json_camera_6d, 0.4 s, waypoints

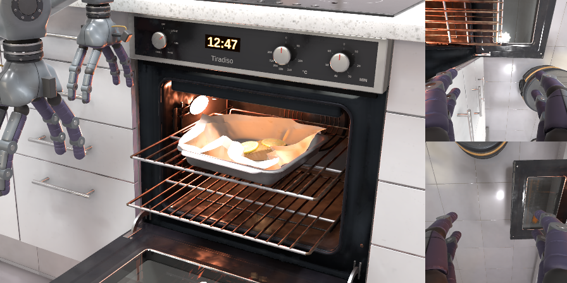R -297 38 1030, -1 94 34, 49 -29 82, 151, tips 22 -87 176, 22 87 176, -22 87 176, -22 -87 176. L -280 -137 1573, -1 94 34, -49 29 -82, 151, tips 22 88 176, 22 -88 176, -22 -88 176, -22 88 176. Camera 1234, 1 -94 -34
{"right": {"position": [-0.297, 0.038, 1.030], "rotation": [-0.872, -0.178, 0.455, 0.488, -0.291, 0.823], "gripper": 0.151, "thumb": [0.022, -0.087, 0.176], "index": [0.022, 0.087, 0.176], "middle": [-0.022, 0.087, 0.176], "ring": [-0.022, -0.087, 0.176]}, "left": {"position": [-0.280, -0.137, 1.573], "rotation": [0.873, 0.178, -0.454, -0.488, 0.291, -0.823], "gripper": 0.151, "thumb": [0.022, 0.088, 0.176], "index": [0.022, -0.088, 0.176], "middle": [-0.022, -0.088, 0.176], "ring": [-0.022, 0.088, 0.176]}}

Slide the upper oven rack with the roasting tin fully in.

{"right": {"position": [-0.297, 0.067, 1.041], "rotation": [-0.873, -0.178, 0.455, 0.488, -0.291, 0.823], "gripper": 0.151, "thumb": [0.022, -0.087, 0.176], "index": [0.022, 0.087, 0.176], "middle": [-0.022, 0.087, 0.176], "ring": [-0.022, -0.087, 0.176]}, "left": {"position": [-0.281, -0.107, 1.584], "rotation": [0.873, 0.178, -0.455, -0.488, 0.291, -0.823], "gripper": 0.151, "thumb": [0.022, 0.088, 0.176], "index": [0.022, -0.088, 0.176], "middle": [-0.022, -0.088, 0.176], "ring": [-0.022, 0.088, 0.176]}}
